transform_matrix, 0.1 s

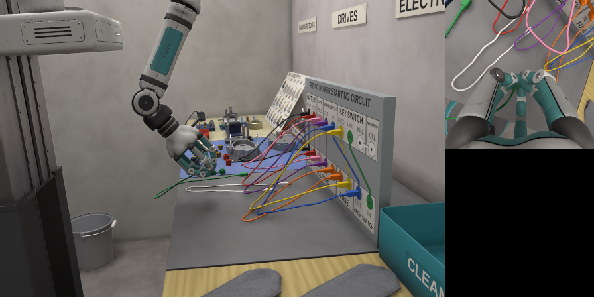R 383 88 92, 63 0 -78, -24 -95 -19, 6, tips 0 -11 143, 8 -3 142, 5 7 142, -4 13 144, -11 -8 144. Base. Camera 375 -941 416, 4 97 -25, 100 -6 -6
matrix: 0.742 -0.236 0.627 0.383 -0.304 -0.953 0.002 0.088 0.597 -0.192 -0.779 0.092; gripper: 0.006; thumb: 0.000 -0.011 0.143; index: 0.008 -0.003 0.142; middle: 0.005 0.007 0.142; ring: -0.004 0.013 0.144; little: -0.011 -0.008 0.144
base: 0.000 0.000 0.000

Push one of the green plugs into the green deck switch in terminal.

matrix: 0.737 -0.233 0.634 0.377 -0.303 -0.953 0.001 0.045 0.604 -0.193 -0.773 0.092; gripper: 0.000; thumb: 0.000 -0.001 0.137; index: -0.006 0.002 0.132; middle: -0.004 -0.006 0.131; ring: 0.004 -0.006 0.131; little: 0.007 0.003 0.130
